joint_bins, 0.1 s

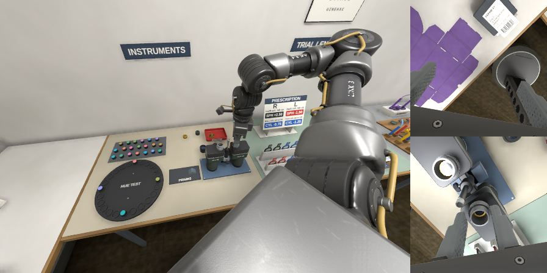R joints 138 66 -133 138 -78 13 116, 349 -412 1039, 0 1 -100, 64 -77 0, 33. L joints -3 142 2 102 -73 50 112, 372 529 1269, 0 0 -100, 0 -100 0, 110. Torso joints 764. Base. Head -39 44. Camera 114 -51 1463, 56 -45 -70, -63 -78 0

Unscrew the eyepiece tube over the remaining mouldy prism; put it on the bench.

131 127 123 128 131 127 145 75 128 128 128 128 128 128 128 255 128 128 128 128 128 128
